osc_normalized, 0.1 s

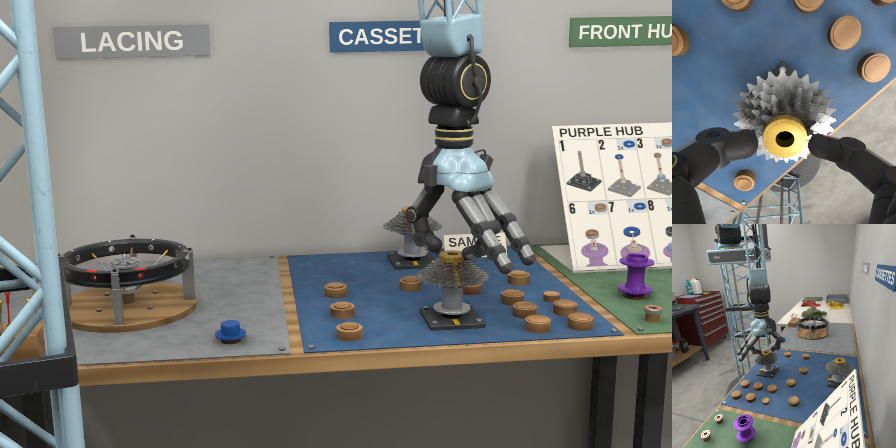R 567 270 113, 0 0 -100, 42 -91 0, 45, tips 0 -36 158, 30 123 158, 0 32 160, -30 123 159. Base. Camera -48 -920 489, 32 92 -24, 94 -33 -2

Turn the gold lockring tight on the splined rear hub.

[0.003, -0.003, 0.000, 0.014, -0.007, 0.322, 0.42, 0.000, 0.000, 0.000, 0.000, 0.000, 0.000, 0.000, 0.000, 0.000, 0.000, 0.000, 0.000, 0.000, 0.000, 0.000]
